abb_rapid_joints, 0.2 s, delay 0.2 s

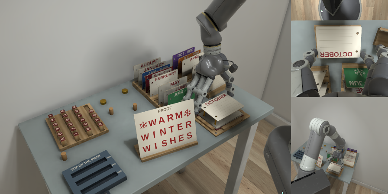R joints 59 25 -5 117 -15 61 -114, 243 -364 66, -13 20 -97, 83 56 1, 133, tips 0 -80 177, 30 112 166, 0 76 179, -30 111 167. Torso joints 699. Base. Camera 445 464 692, 5 -80 -60, -100 -4 -2
MoveAbsJ [58.6,25.1,-4.7,116.7,-15.4,60.9,-114.0], vmax, fine, tool0;
g_MoveTo 133.1;
Set_thumb [0.0,-80.2,176.5];
Set_index [30.3,111.7,166.4];
Set_middle [0.0,76.3,178.6];
Set_ring [-30.3,110.6,167.3];
Set_torso [698.9];
Set_base [0.0,0.0,0.0];

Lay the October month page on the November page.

MoveAbsJ [59.1,26.3,-4.8,116.2,-15.0,60.2,-114.4], vmax, fine, tool0;
g_MoveTo 118.6;
Set_thumb [0.0,-77.9,177.0];
Set_index [30.3,111.8,166.3];
Set_middle [0.0,73.3,179.4];
Set_ring [-30.3,111.2,167.4];
